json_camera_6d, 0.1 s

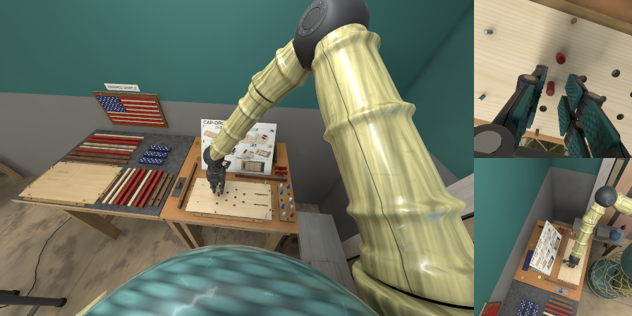R -94 151 799, -1 69 72, 99 9 -7, 26. Base. Camera 1604, 0 -69 -72
{"arm": {"position": [-0.094, 0.151, 0.799], "rotation": [0.111, -0.718, 0.687, 0.994, 0.085, -0.072], "gripper": 0.026}, "base": [0.000, 0.000, 0.000]}

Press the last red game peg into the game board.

{"arm": {"position": [-0.094, 0.143, 0.790], "rotation": [0.111, -0.718, 0.687, 0.994, 0.085, -0.072], "gripper": 0.026}, "base": [0.000, 0.000, 0.000]}
